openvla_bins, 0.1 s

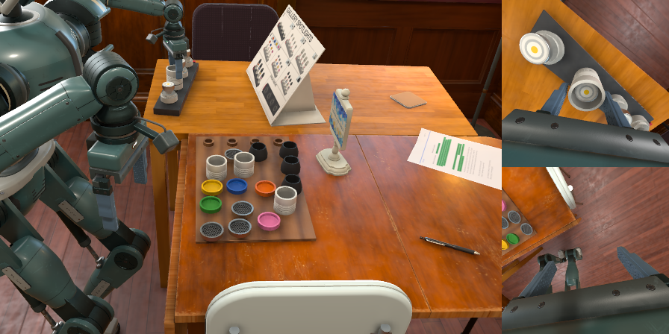R -199 50 806, -4 81 58, -20 56 -80, 110. L -256 -328 1727, -5 81 58, -42 -54 73, 61. Base. Camera 838, 5 -81 -58

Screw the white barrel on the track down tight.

128 128 128 128 128 128 255 128 128 128 130 95 105 142 128 128 128
